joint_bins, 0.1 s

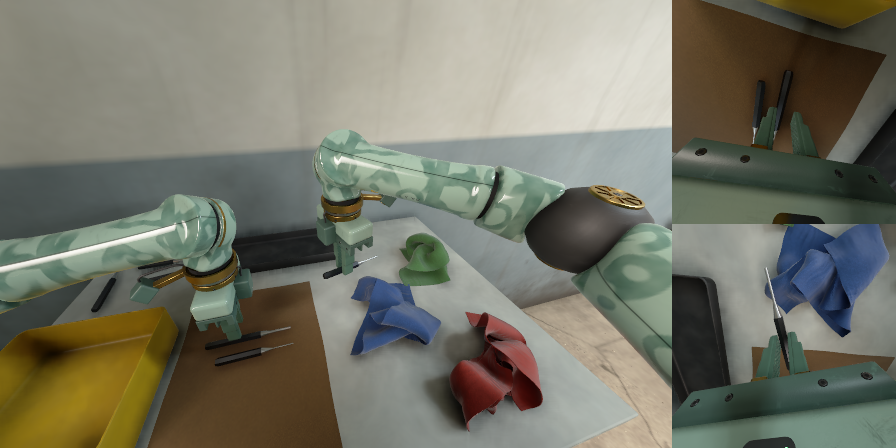R joints 114 9 -87 77 136 -122 -12, 564 -17 940, 3 -4 -100, -85 -53 0, 12. L joints 102 45 -81 118 131 -120 38, 471 180 881, 0 0 -100, 97 25 0, 21. Torso joints 190. Base. Head 0 32. Camera 225 0 1245, 85 0 -52, 0 -100 0

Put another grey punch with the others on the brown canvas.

130 121 125 126 129 131 138 20 132 132 130 119 134 123 119 53 128 128 128 128 128 128
